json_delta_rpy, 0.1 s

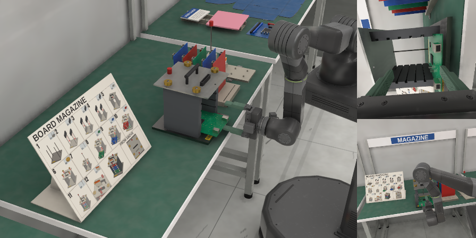R 271 430 878, 97 24 0, 0 0 -100, 95. Base. Camera -606 1737 1906, 54 -63 -55, -76 -65 0

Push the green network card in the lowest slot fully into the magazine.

{"arm": {"position": {"x": 10.2, "y": 2.4, "z": -0.4}}}
